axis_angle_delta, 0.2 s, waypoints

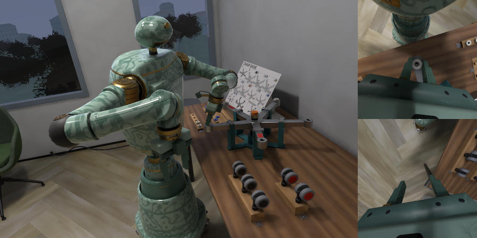R 370 -442 300, 0 0 -100, 42 91 0, 63. L 271 106 185, -33 -3 -94, -9 100 0, 25. Base. Camera 684 -954 737, -44 80 -41, 90 42 -13

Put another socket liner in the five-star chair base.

right position: 0.0 0.0 0.0
left position: 0.0 0.0 0.0; rotation: -0.58 -0.81 0.01 0.4; gripper: 3.8
base: 0.0 0.0 0.0
